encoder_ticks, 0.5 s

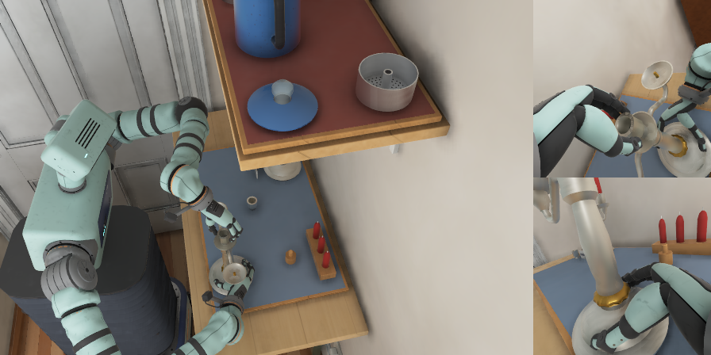R joints 40 67 -36 106 144 -48 8, 467 -142 35, -40 77 -49, 86 51 9, 81, tips 14 -7 103, 20 89 104, 5 90 105. L joints 121 24 -64 91 108 -108 107, 465 -137 235, 0 1 -100, -93 36 0, 33, tips 13 -17 104, 20 -62 106, 5 -62 105. Torso joints 168. Base. Camera 566 -798 1273, 1 63 -78, 100 -5 -3
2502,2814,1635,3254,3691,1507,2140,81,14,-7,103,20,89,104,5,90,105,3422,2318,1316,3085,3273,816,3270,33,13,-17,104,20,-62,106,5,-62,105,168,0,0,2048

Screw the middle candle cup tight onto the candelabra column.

2507,2815,1625,3250,3686,1504,2149,69,8,-4,103,20,88,105,-1,78,106,3371,2320,1373,3090,3247,835,3147,11,13,-25,103,20,-54,104,5,-57,104,167,0,0,2048
